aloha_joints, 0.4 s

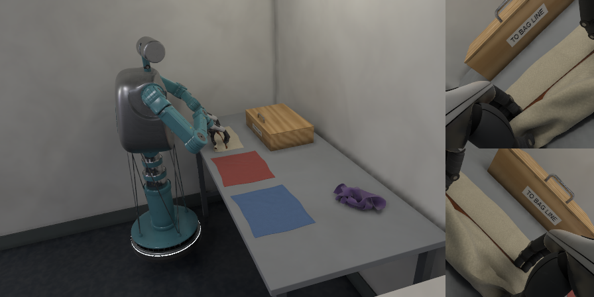R joints 41 31 -70 121 8 -91 72, 411 -90 26, 0 0 -100, 100 1 0, 47, tips 16 15 124, 21 76 125, 4 78 125. L joints 56 35 -86 121 15 -87 87, 413 99 22, -2 0 -100, -100 -1 2, 17, tips 16 -33 122, 21 -62 123, 4 -67 124. Torso joints 310. Base. Camera -16 -2028 963, 20 87 -44, 96 -26 -8
[0.986, 0.603, -1.510, 2.105, 0.270, -1.524, 1.514, 0.18, 0.016, -0.033, 0.122, 0.021, -0.062, 0.123, 0.004, -0.067, 0.124, 0.721, 0.538, -1.224, 2.112, 0.136, -1.581, 1.264, 0.49, 0.016, 0.015, 0.124, 0.021, 0.076, 0.125, 0.004, 0.078, 0.125, 0.310, 0.000, 0.000, 0.000]

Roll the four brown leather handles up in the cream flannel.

[0.992, 0.601, -1.500, 2.083, 0.295, -1.510, 1.499, 0.19, 0.015, -0.031, 0.123, 0.021, -0.062, 0.124, 0.004, -0.064, 0.125, 0.729, 0.535, -1.213, 2.083, 0.175, -1.565, 1.244, 0.32, 0.016, 0.021, 0.124, 0.021, 0.070, 0.124, 0.004, 0.074, 0.125, 0.310, 0.000, 0.000, 0.000]
